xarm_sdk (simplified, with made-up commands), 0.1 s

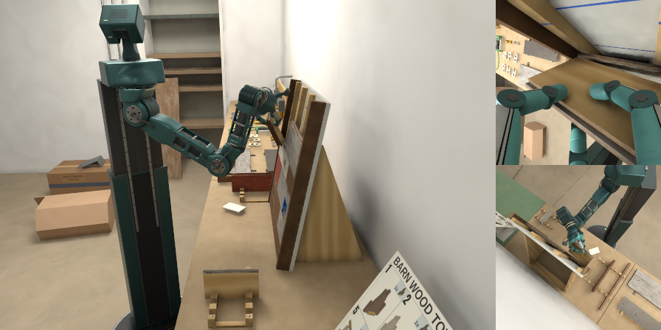R 221 466 1264, -41 53 -75, 45 -59 -67, 27, tips 0 -23 151, 21 12 151, -15 9 158. Base. Camera 1419 -310 1589, -82 46 -34, 49 87 -2
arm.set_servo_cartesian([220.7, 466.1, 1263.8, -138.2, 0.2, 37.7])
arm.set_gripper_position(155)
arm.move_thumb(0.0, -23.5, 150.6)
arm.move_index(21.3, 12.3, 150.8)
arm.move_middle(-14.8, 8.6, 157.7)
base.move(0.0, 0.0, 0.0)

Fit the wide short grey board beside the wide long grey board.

arm.set_servo_cartesian([220.0, 474.0, 1263.6, -138.5, 0.6, 37.5])
arm.set_gripper_position(70)
arm.move_thumb(0.0, -18.6, 148.8)
arm.move_index(16.2, 9.4, 148.8)
arm.move_middle(3.2, -1.9, 149.0)
